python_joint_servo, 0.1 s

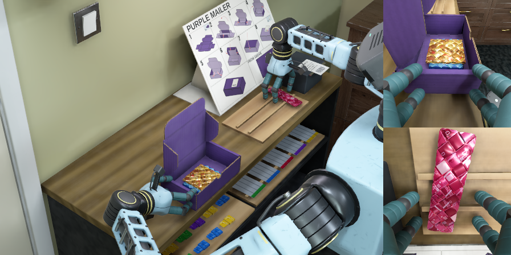R joints 77 37 -72 33 76 -86 -100, 601 -436 827, 0 0 -100, -8 100 0, 67, tips 18 -41 131, 19 41 131, -19 42 131, -19 -42 131. L joints 33 54 -44 91 123 -60 10, 487 140 851, 9 -90 -43, -100 -9 0, 60, tips 19 38 131, 19 -38 131, -19 -38 131, -19 38 131. Torso joints 632. Base. Camera -275 907 1879, 54 -58 -61, -73 -69 1
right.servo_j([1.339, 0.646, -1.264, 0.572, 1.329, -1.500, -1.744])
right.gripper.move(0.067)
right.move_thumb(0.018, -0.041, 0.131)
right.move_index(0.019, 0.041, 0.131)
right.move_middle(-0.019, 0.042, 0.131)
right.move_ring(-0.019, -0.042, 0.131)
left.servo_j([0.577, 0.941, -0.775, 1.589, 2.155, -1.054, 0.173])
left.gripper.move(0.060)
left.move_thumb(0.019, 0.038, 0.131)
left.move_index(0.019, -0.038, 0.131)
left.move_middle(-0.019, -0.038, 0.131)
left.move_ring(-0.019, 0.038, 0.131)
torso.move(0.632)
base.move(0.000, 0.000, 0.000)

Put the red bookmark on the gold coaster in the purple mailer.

right.servo_j([1.344, 0.635, -1.265, 0.553, 1.328, -1.501, -1.752])
right.gripper.move(0.058)
right.move_thumb(0.018, -0.036, 0.131)
right.move_index(0.019, 0.033, 0.131)
right.move_middle(-0.019, 0.034, 0.131)
right.move_ring(-0.019, -0.034, 0.131)
left.servo_j([0.579, 0.934, -0.789, 1.583, 2.133, -1.054, 0.174])
left.gripper.move(0.067)
left.move_thumb(0.016, 0.043, 0.131)
left.move_ring(-0.019, 0.039, 0.131)
torso.move(0.631)
